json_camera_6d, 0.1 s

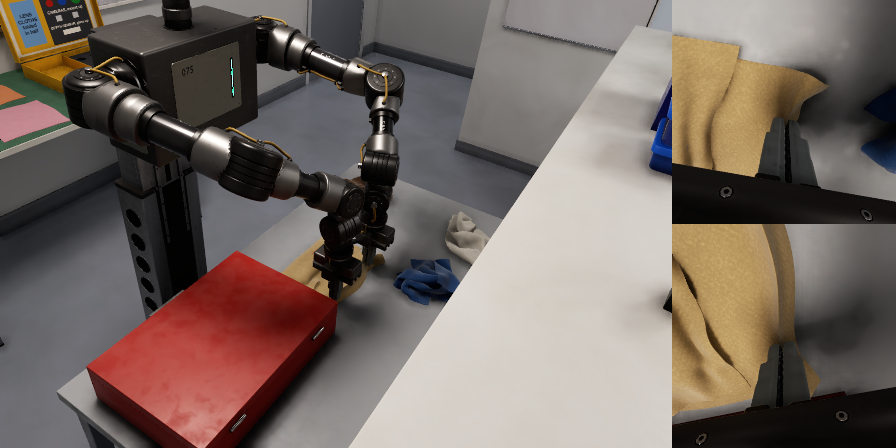R -3 172 1283, -6 80 60, 83 38 -41, 2. L 86 97 1393, -7 80 60, 83 38 -41, 2. Base. Camera 941, 7 -80 -60
{"right": {"position": [-0.003, 0.172, 1.283], "rotation": [0.554, -0.473, 0.685, 0.830, 0.377, -0.411], "gripper": 0.002}, "left": {"position": [0.086, 0.097, 1.393], "rotation": [0.557, -0.469, 0.685, 0.827, 0.383, -0.411], "gripper": 0.002}, "base": [0.000, 0.000, 0.000]}

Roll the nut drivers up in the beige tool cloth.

{"right": {"position": [-0.009, 0.155, 1.276], "rotation": [0.555, -0.472, 0.685, 0.830, 0.368, -0.420], "gripper": 0.001}, "left": {"position": [0.080, 0.079, 1.387], "rotation": [0.558, -0.472, 0.683, 0.828, 0.373, -0.419], "gripper": 0.000}, "base": [0.000, 0.000, -0.001]}
